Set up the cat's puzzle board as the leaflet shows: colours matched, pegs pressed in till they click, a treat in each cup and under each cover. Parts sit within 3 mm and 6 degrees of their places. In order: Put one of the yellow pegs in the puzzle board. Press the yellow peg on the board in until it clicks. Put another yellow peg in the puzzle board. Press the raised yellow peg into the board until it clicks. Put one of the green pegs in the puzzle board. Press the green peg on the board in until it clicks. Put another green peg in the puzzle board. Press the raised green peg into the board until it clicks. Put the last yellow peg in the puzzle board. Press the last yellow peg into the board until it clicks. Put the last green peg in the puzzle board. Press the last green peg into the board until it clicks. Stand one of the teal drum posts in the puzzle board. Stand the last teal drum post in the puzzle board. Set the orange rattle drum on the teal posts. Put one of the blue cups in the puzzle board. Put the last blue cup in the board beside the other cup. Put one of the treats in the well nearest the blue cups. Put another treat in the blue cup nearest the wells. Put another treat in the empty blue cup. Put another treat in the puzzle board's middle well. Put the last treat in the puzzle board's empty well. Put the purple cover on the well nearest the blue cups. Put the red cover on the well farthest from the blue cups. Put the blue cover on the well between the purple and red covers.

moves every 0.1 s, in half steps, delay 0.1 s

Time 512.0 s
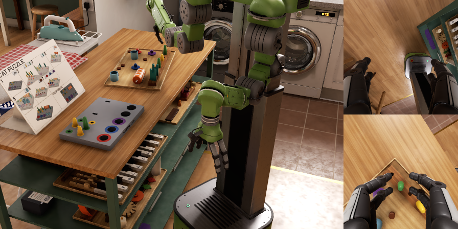C532 R496728821527594521562500422034t518475646i518525647m482525647r482475647e508689739 L534721537500600500441500581126t518574647i518426647m482426647r482574647e576686595

R502538499t500504500i500495500m500495500r500505500
R502526499t500504500i500495500m500495500r500505500
R503512498t500504500i500495500m500495500r500505500
Rt500504500i500495500m500495500r500505500
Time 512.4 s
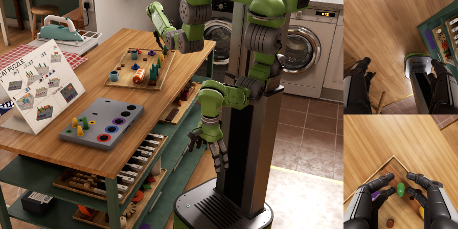C532 R496736821527594521562500422024t518480646i518520647m482520647r482480647e509692738 L534721537500600500441500581126t518574647i518426647m482426647r482574647e576686595

R502498499t500504500i500495500m500495500r500505500
Rt500504500i500495500m500495500r500505500
Rt500504500i500495500m500499500r500500499
Rt500504500i500495500m500500499r500500499
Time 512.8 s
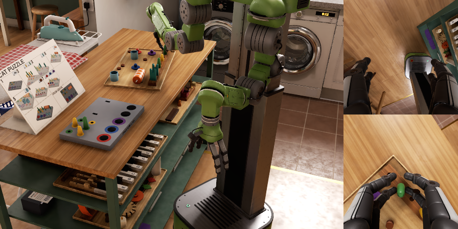C532 R496737821527594521562500422013t518485646i518514647m482516647r482484647e509692738 L534721537500600500441500581126t518574647i518426647m482426647r482574647e576686595

Rt500504500i500495500m500500499
Rt500504500i500495500
Rt500504500i500495500r500500501
Rt500504500i500495500r500500501
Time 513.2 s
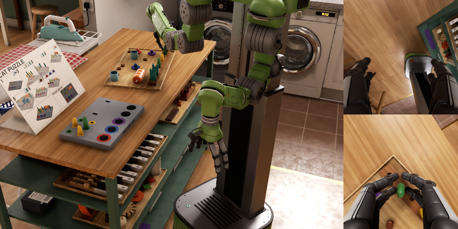C532 R496737821527594521562500422003t518489646i518509647m482517647r482483646e509692738 L534721537500600500441500581126t518574647i518426647m482426647r482574647e576686595

R502494499t500504500i500497500r500501500
R502490499t500501500i500498499m500499500r500502499
R502482499t500507496i500487493m500487495r500514494
R502476499t500502498i500494497m500494498r500506498
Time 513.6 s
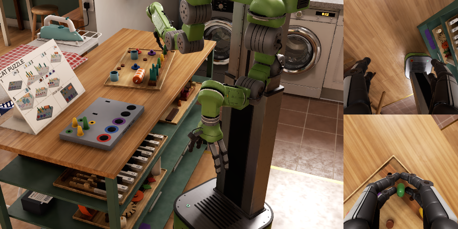C532 R496736821527594521562500422000t518492647i518506647m482517647r482483647e509692738 L534721537500600500441500581126t518574647i518426647m482426647r482574647e576686595

R503470500t500503499i500494498r500506499
R503470500t500503499
R503480500r500506498
hold
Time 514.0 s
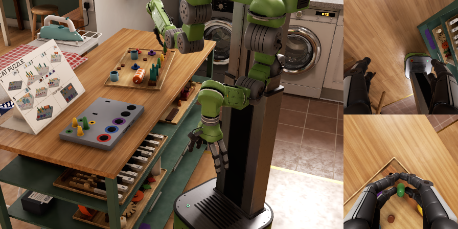C532 R496731821527594521562500422000t518492647i518505647m482516646r482484647e509690738 L534721537500600500441500581126t518574647i518426647m482426647r482574647e576686595

R502498499
hold
hold
hold
